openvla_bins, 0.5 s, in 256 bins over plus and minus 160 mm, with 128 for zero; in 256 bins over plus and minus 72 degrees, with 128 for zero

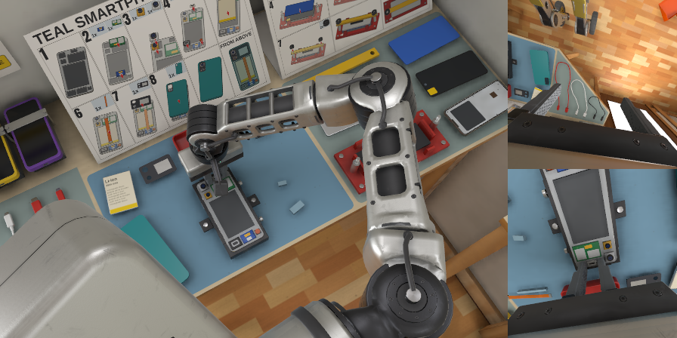R -79 11 1026, 0 39 92, -88 44 -18, 21. L -371 225 660, 0 39 92, -84 50 -21, 110. Base. Camera 981, 0 -39 -92

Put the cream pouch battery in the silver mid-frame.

105 125 113 128 129 131 142 128 128 128 128 128 128 255 128 128 128
